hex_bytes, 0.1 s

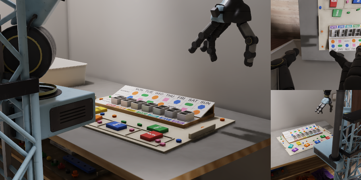R 292 153 1174, -1 100 1, -66 -1 75, 103, tips 0 -69 176, 30 125 157, 0 58 178, -30 125 157. Camera 1199, 0 22 98, 100 0 0

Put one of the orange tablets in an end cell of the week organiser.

7DB8238507F37F386A7188008218068008008008007D47F3800800800
